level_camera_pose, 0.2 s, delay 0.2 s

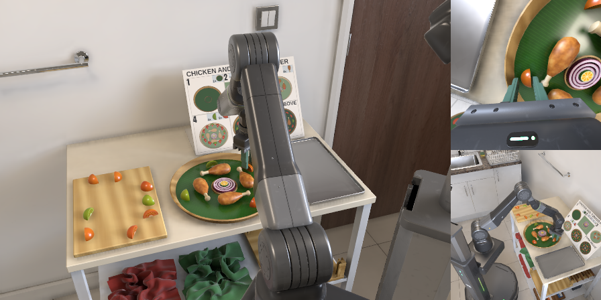R 68 834 1170, 0 100 0, -64 0 -77, 29. Base. Camera 866, -1 56 83, 100 1 0
R517709543500600500436500423029 B500500500

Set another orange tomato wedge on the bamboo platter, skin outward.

R508700541500600500436500423033
